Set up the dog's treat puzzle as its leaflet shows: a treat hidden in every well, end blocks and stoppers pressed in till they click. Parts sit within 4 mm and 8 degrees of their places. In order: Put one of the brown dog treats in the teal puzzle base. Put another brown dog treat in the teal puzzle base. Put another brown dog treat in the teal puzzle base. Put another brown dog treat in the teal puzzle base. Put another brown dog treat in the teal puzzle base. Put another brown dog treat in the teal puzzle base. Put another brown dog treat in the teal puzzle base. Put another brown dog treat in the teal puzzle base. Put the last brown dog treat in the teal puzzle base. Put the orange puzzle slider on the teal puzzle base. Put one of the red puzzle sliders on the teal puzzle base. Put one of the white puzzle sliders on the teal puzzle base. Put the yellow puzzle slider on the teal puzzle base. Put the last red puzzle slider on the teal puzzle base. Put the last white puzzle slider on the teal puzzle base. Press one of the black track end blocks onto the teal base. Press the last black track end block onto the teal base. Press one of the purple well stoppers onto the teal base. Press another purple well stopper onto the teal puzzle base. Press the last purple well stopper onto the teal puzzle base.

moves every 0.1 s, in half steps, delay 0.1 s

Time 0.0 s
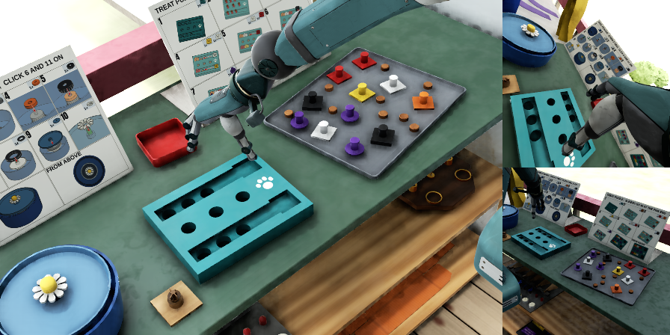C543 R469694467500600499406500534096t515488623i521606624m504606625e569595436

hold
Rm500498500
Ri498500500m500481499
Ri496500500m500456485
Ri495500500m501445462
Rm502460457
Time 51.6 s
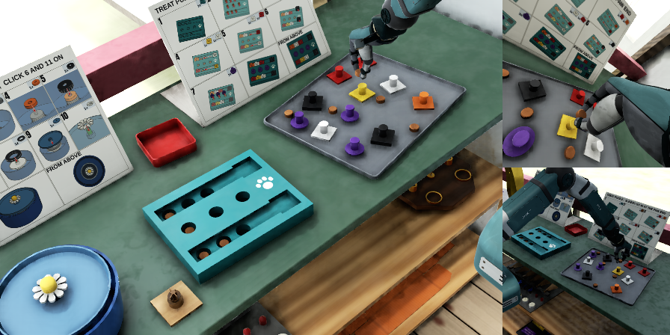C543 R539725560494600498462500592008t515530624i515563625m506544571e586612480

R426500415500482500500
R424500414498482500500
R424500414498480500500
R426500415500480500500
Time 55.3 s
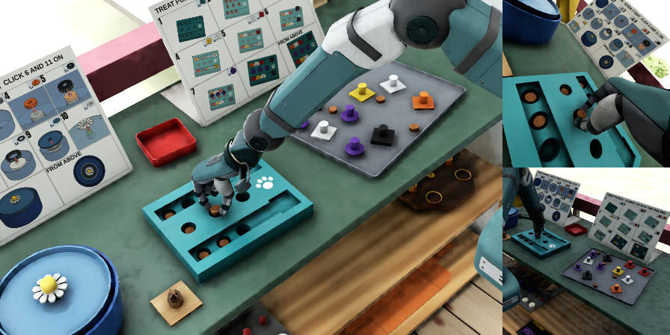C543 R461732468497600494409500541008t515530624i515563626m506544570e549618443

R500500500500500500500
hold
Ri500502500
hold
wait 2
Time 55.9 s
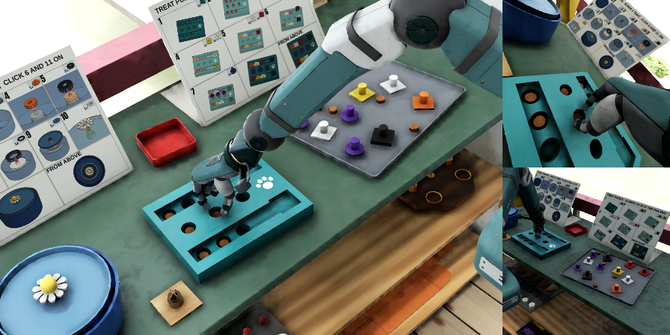C543 R461732468497600494409500541013t515527624i515566625m506544570e549618443

R509484511500502500500
R520470526500506500500
R539474549500512500500m500500502
R555488568498516500500t500497500i500503500
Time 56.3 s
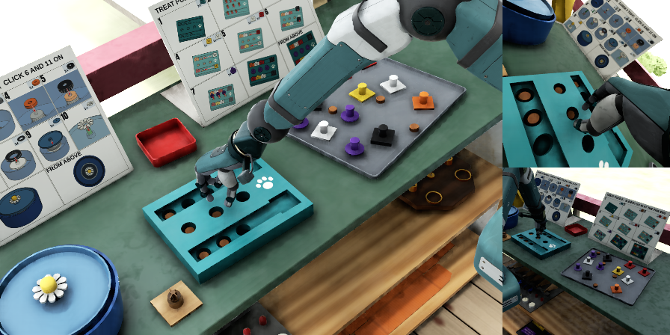C543 R464728472497600494410500544013t515527624i515567625m506544571e551615443

R563496577498520502500m500500502
R564500581498522502500m500500502
R566500583496524502500
R566500583496526502500
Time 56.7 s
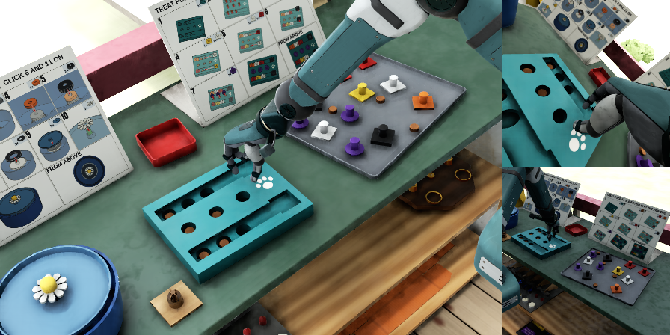C543 R478728488494600492418500558017t515524624i516569625m507544573e557611450

R568500585496528504500
R568500585496528504500
R568500583496526504500
R568500583498526504500
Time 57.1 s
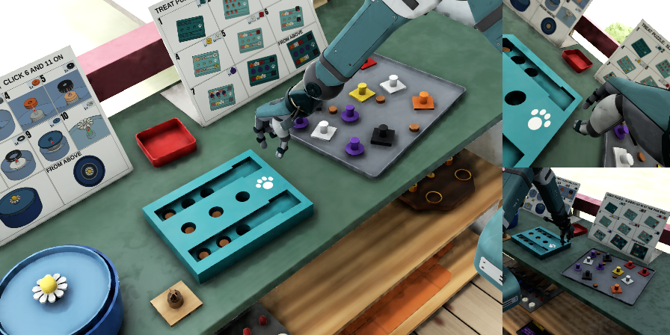C543 R492728506490599490432500573017t515524624i515570625m507544574e564609457

R570500583498528504500
R570500583498528504500
R568500583498526504500
R568500583498524504500
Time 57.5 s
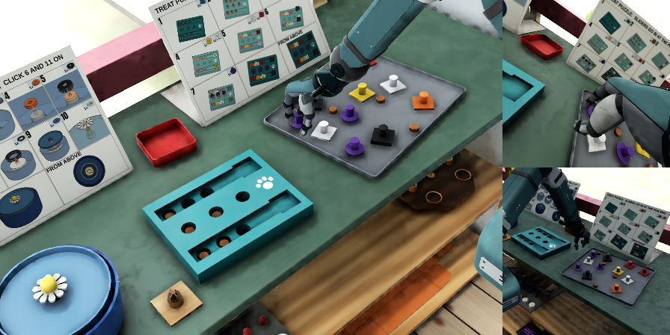C543 R506728523484598491449500586017t515524624i515570625m507544574e571608465

R568502581498524502500
R568502581500522502500
R565500577502518502500
R559504570500516500500
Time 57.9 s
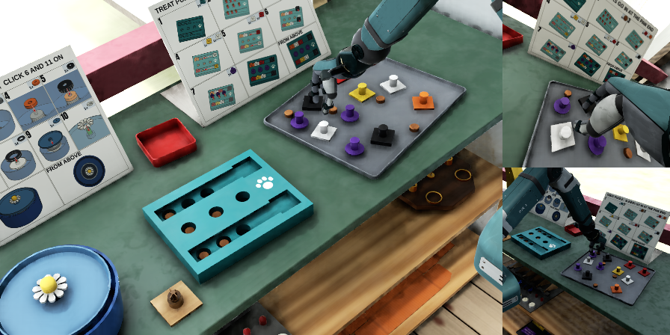C543 R520728541481598492465500593017t515524624i515570625m507544574e577610472

R542514551500512500500
R524522530
R511514515
hold
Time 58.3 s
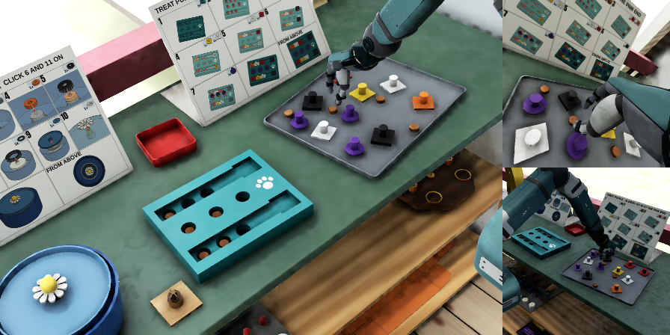C543 R527731550480598494471500596017t515524624i515570625m507544574e580613478

R502500500500500500500
hold
R500500500
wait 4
R496520500
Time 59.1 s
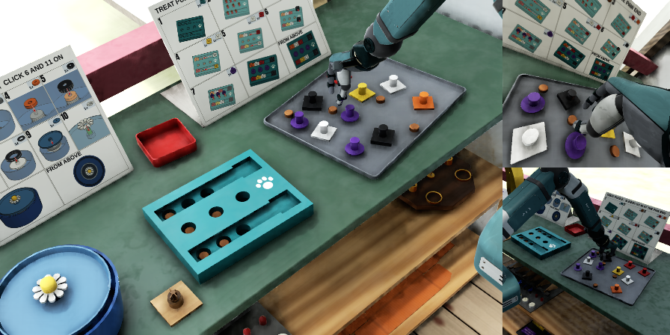C543 R527731550480598494471500596017t515524624i515570625m507544574e580614478

R494538498
R492540497500498500500
R494532498
R498518498
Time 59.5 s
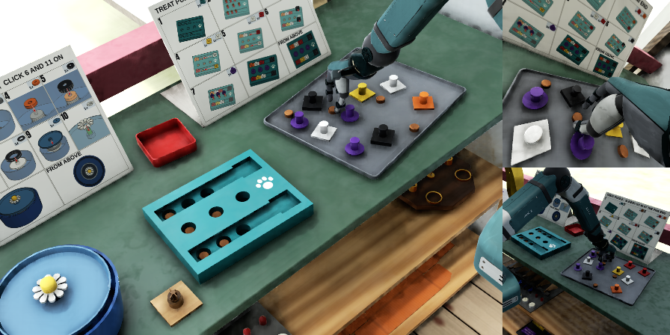C543 R526737550480598494470500596017t515524624i515570625m507544574e578618480

R498506500
hold
Rt500505500i499495500
Ri500495500
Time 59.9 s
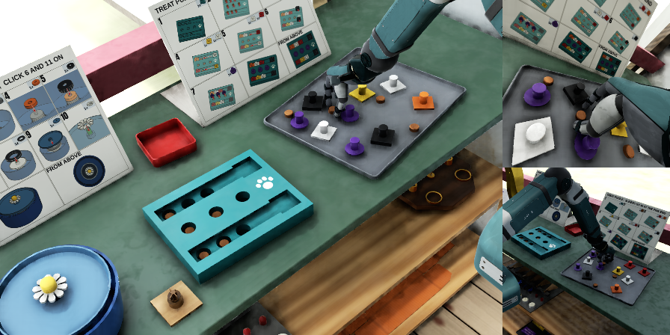C543 R526740550480598494470500595016t515525624i515569625m507544574e578620481

Ri500495500
Rt500504500i500494500
Rt500504500
Rt500504500i500497500
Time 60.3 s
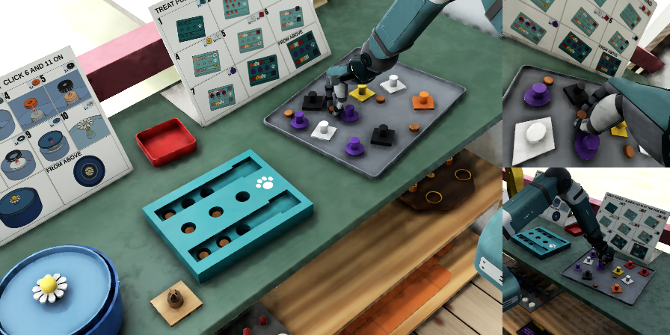C543 R526740550480598494470500595009t515529624i515563626m507544574e578620481

Rt500502499i500497499
Rm500500498
Rt500504499i501495499
Rm500500497
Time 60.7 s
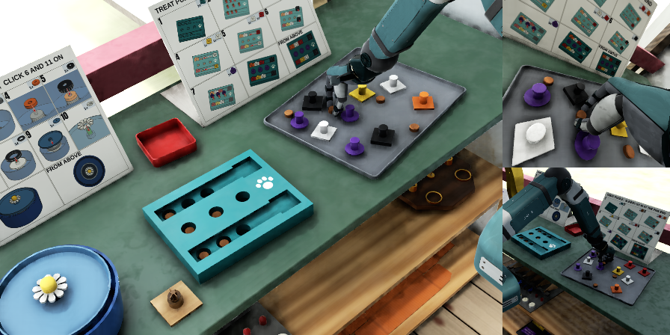C543 R526740550480598494470500595009t515529624i515562626m507544573e578620481

hold
hold
R504478500
R506452496
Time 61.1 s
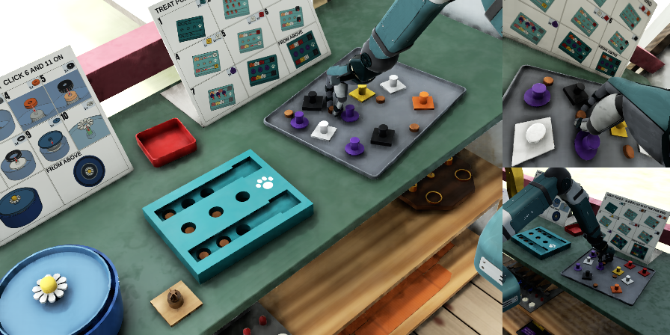C543 R526739550480598494470500595008t515529624i516561626m507544571e578620481

R494436477500496500500
R475436454500492500500
R457458435500488500500
R444484420500484500500
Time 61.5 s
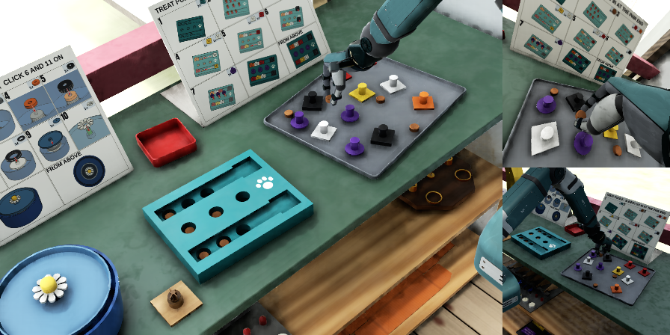C543 R522726541480598493465500594008t515529624i516561626m507544571e579609472

R436496415500480500500
R434498415500480500500
R434500415498480500500
R434502413498480500500
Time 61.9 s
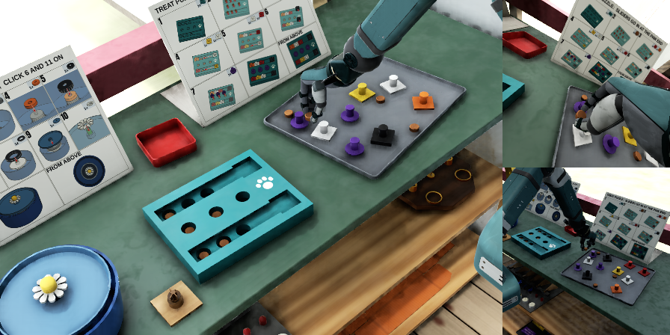C543 R508725523482598490451500587008t515529624i516561626m507544571e573606465

R434500413498480500500
R434498413500480500500
R434500413500480500500
R434500413500480500500
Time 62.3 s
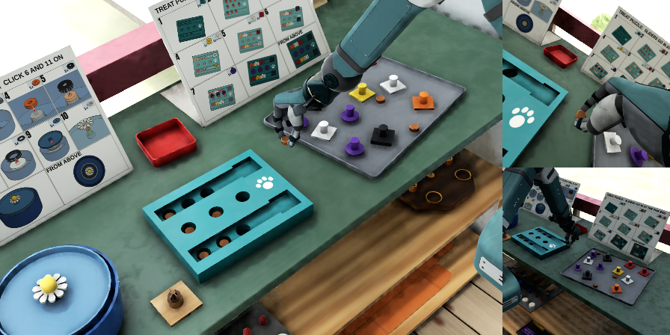C543 R496725507484598488440500580008t515529624i516561626m507544571e569606459

R434500413500480500500
R434500413500482500500
R438502417498482502500
R443508424500484500500t501504499
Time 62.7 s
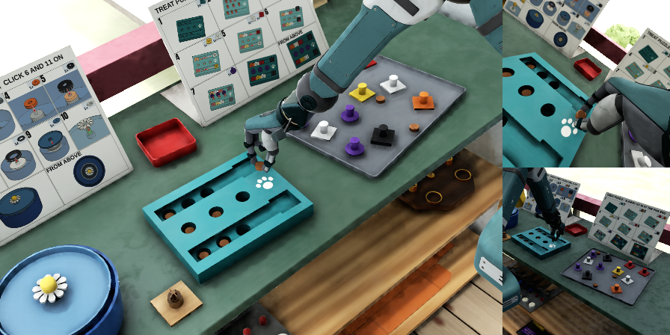C543 R482725488486598486429500570008t515529624i516561626m507544571e562606452

R458514443500488500500
R474518464500494502500
R489514483500498502500
hold
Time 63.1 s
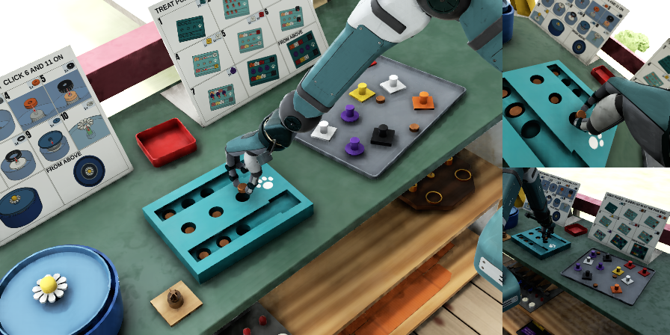C543 R475729478487598484424500564008t515529624i516561626m507544571e557610447

hold
hold
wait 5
R500506500
R498514500
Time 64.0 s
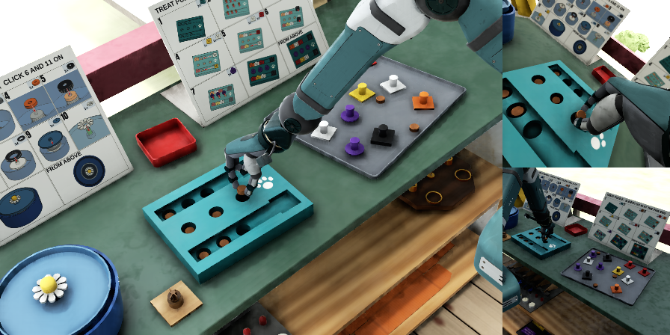C543 R474729478486598484424500564008t515529624i516561626m507544571e556610447

R498518500
R500514500t501503499i500497499
R500506500t500501500i500499500
Rt500499500i500501500
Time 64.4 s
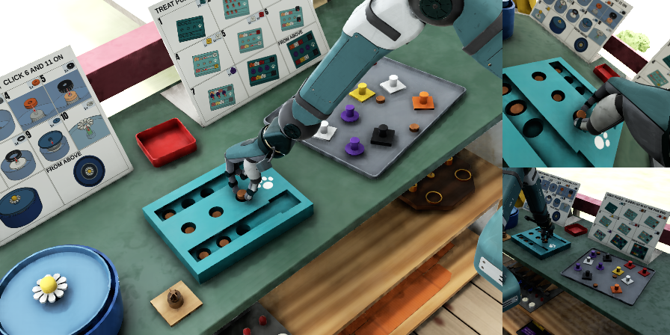C543 R474732478486598484423500564008t516529624i515562626m507544571e555612448

Rt500497500i500503500
Rt500495500i500505500
Rt500496500
Rt500499500i500504500m500500502
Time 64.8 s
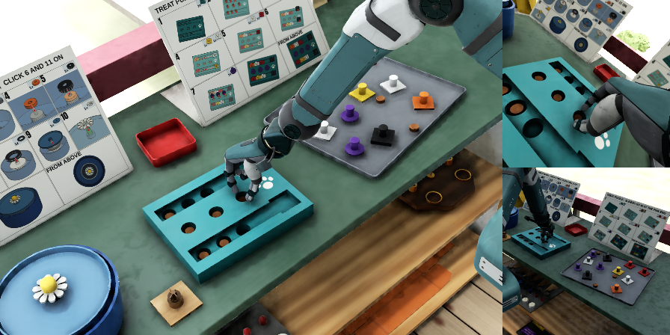C543 R474732478486598484423500564014t515525624i516565626m507544571e555612448

Rt500501500
Rt500502500m500500502
Rm500500502
Ri500499500
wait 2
R513484513500502500500
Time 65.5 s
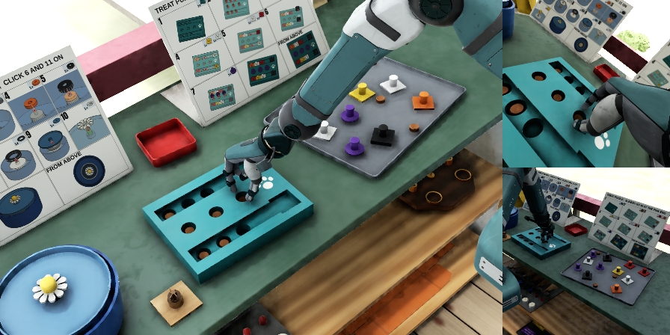C543 R474732478486598484423500564014t515526624i516568626m507544574e555612448

R530470528500506500500
R555476548498514500500
R572490563498520502500t500498500i500502499
R579498574498524502500
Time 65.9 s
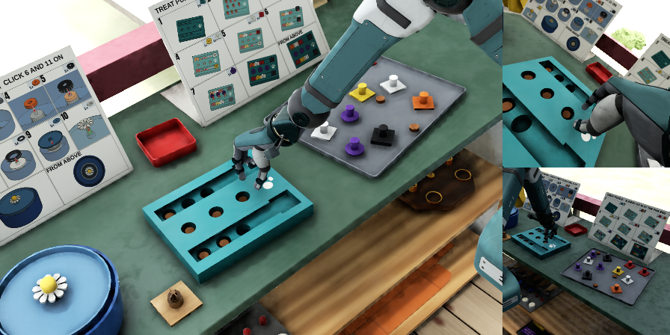C543 R483728485485598485429500570014t515526624i516567626m507544574e562607451

R585500576496528504500
R587500574496530506500t500499500i499501500
R585500576496530506500
R585502578496532506500
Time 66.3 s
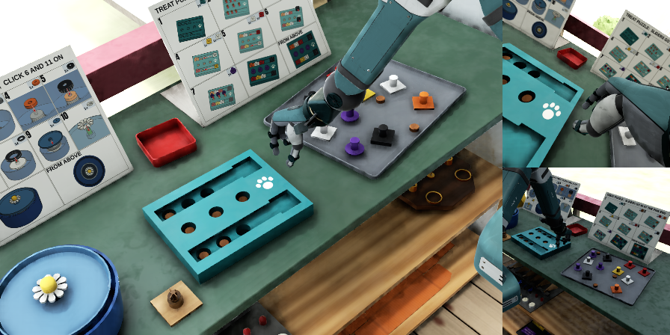C543 R498728499479597486443500582017t515524624i516569625m507544574e568604456

R587500576495532508500
R589500577497532508500
R589500577497532508500
R587502576497532508500
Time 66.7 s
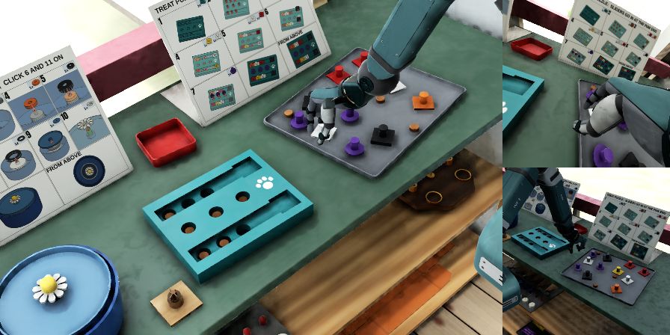C543 R516728515470595489465500594017t515524624i515570625m507544574e576603463

R587502576497532508500
R587500574500530506500
R587500574500528506500
R587500576500528506500
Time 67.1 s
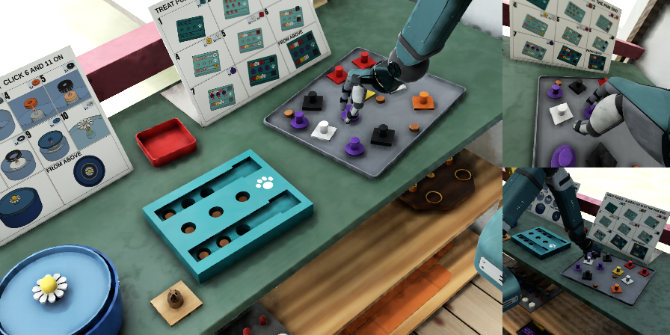C543 R536728534462592496491500600017t515524624i515570625m507544574e586604472

R587502576502526504500
R585502572502522502500
R576504566500518500500
R553514550500512500500
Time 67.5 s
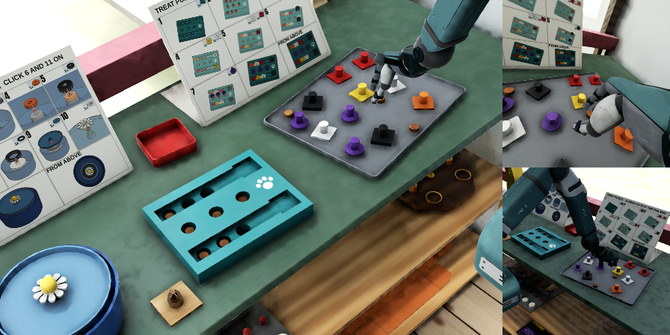C543 R553728550459591504510500600017t515524624i515570625m507544574e594606478

R528522532500506500500
R513516517
hold
hold
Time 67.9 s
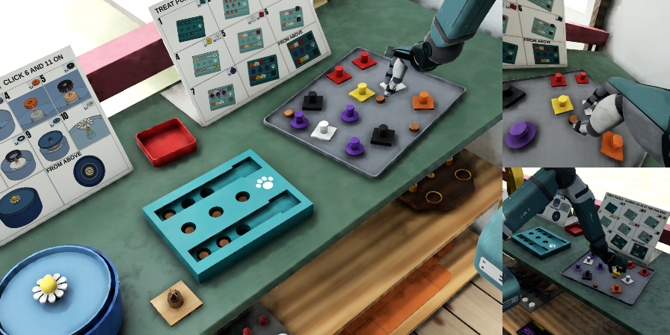C543 R558731556460591505514500599017t515524624i515570625m507544574e594609481

R502500500500500500500
hold
hold
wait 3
R490520497500498500500
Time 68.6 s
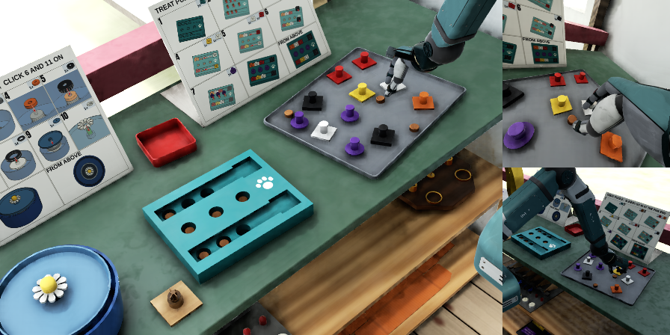C543 R559731556460591506514500599017t515524624i515570625m507544574e595609481

R482538497500496500500
R482540501
R486530501502498500500
R492518499
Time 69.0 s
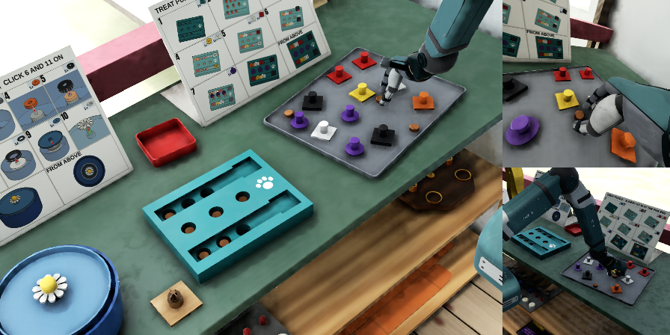C543 R556738556460591505512500599017t515524624i515570625m507544574e592614484

R496506500500500500500
hold
Rt500505500i500496500
hold
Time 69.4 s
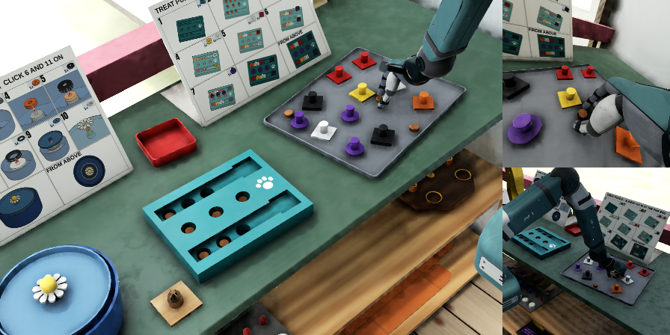C543 R555740556460591505512500599016t515525624i515569625m507544574e591616485

Ri500496500
Rt499505500i500496500
Ri500496500
Rt499502500i500498500
